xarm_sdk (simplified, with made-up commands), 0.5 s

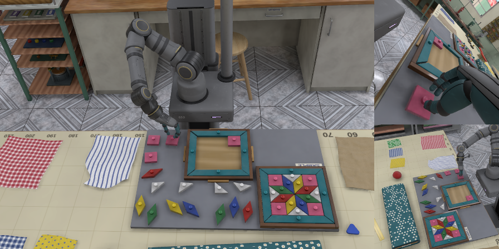R 331 -69 57, 0 0 -100, 33 94 0, 19, tips 13 24 105, 20 55 106, 5 55 105. Base. Camera 1477 152 1270, -70 -9 -71, -6 100 -7
arm.set_servo_cartesian([331.0, -69.3, 57.0, 179.8, 0.0, 160.6])
arm.set_gripper_position(197)
arm.move_thumb(12.7, 23.6, 104.7)
arm.move_index(19.7, 54.8, 105.6)
arm.move_middle(5.0, 54.9, 105.4)
base.move(0.0, 0.0, 0.0)

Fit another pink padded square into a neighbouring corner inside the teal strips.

arm.set_servo_cartesian([331.4, -70.5, 48.9, 179.8, 0.1, 160.2])
arm.move_thumb(12.9, 23.7, 104.7)
arm.move_index(19.6, 54.7, 105.6)
arm.move_middle(4.9, 54.6, 105.3)
base.move(0.0, -0.1, 0.0)
